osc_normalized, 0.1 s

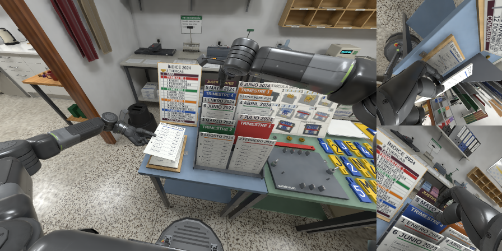R 610 -59 337, 32 0 -95, 95 -1 32, 13, tips 15 33 125, 24 61 125, 6 61 126, -10 40 66, -21 39 59. L 458 242 104, -2 -100 9, -1 9 100, 0, tips 14 -38 124, 23 -52 126, 5 -52 125, -10 -43 56, -22 -42 51. Base. Head 8 45. Camera 74 13 599, 70 10 -71, 14 -99 0

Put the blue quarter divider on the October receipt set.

[-0.001, -0.002, -0.020, -0.001, -0.006, 0.000, 0.72, 0.000, 0.000, 0.000, 0.000, 0.000, 0.000, 0.000, 0.000, 0.000, 0.000, 0.000, 0.000, 0.000, 0.000, 0.000, -0.001, 0.001, -0.017, -0.006, 0.008, 0.003, 1.00, 0.000, 0.000, 0.000, 0.000, 0.000, 0.000, 0.000, 0.000, 0.000, 0.000, 0.000, 0.000, 0.000, 0.000, 0.000, 0.000, 0.000, 0.000, 0.000, 0.000]
